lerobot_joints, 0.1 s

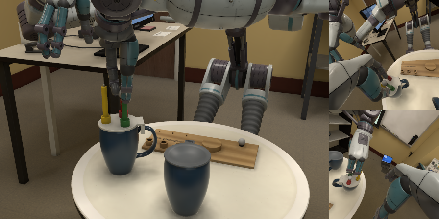R joints 98 58 -36 130 -117 103 -126, 646 -253 280, 0 0 -100, 100 0 0, 119, tips 21 -13 152, 30 130 154, 6 130 155. L joints 132 19 -91 78 131 -88 -81, 717 -81 212, 1 3 -100, 77 64 2, 29, tips 21 -33 153, 33 -82 154, 9 -82 154. Torso joints 280. Camera 1346 269 474, -85 -35 -40, -38 93 1
{"right_j1.pos": 98.4, "right_j2.pos": 57.9, "right_j3.pos": -36.5, "right_j4.pos": 129.9, "right_j5.pos": -116.9, "right_j6.pos": 102.8, "right_j7.pos": -126.3, "right_grip.pos": 100, "right_thumb_x.pos": 21.3, "right_thumb_y.pos": -13.5, "right_thumb_z.pos": 151.9, "right_index_x.pos": 30.0, "right_index_y.pos": 129.6, "right_index_z.pos": 153.6, "right_middle_x.pos": 5.7, "right_middle_y.pos": 130.3, "right_middle_z.pos": 154.5, "left_j1.pos": 132.1, "left_j2.pos": 18.7, "left_j3.pos": -90.8, "left_j4.pos": 77.6, "left_j5.pos": 130.9, "left_j6.pos": -87.6, "left_j7.pos": -81.2, "left_grip.pos": 24, "left_thumb_x.pos": 21.3, "left_thumb_y.pos": -33.2, "left_thumb_z.pos": 152.8, "left_index_x.pos": 33.4, "left_index_y.pos": -82.1, "left_index_z.pos": 154.5, "left_middle_x.pos": 8.8, "left_middle_y.pos": -82.0, "left_middle_z.pos": 154.3, "t1.pos": 280.0}

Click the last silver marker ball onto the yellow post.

{"right_j1.pos": 98.4, "right_j2.pos": 57.9, "right_j3.pos": -36.4, "right_j4.pos": 129.9, "right_j5.pos": -116.9, "right_j6.pos": 102.8, "right_j7.pos": -126.3, "right_grip.pos": 100, "right_thumb_x.pos": 21.3, "right_thumb_y.pos": -13.4, "right_thumb_z.pos": 152.0, "right_index_x.pos": 30.0, "right_index_y.pos": 129.5, "right_index_z.pos": 153.6, "right_middle_x.pos": 5.7, "right_middle_y.pos": 130.2, "right_middle_z.pos": 154.5, "left_j1.pos": 132.5, "left_j2.pos": 18.6, "left_j3.pos": -90.3, "left_j4.pos": 77.5, "left_j5.pos": 131.1, "left_j6.pos": -88.2, "left_j7.pos": -80.8, "left_grip.pos": 24, "left_thumb_x.pos": 21.2, "left_thumb_y.pos": -34.2, "left_thumb_z.pos": 152.8, "left_index_x.pos": 33.4, "left_index_y.pos": -82.2, "left_index_z.pos": 154.4, "left_middle_x.pos": 8.8, "left_middle_y.pos": -82.1, "left_middle_z.pos": 154.3, "t1.pos": 280.0}
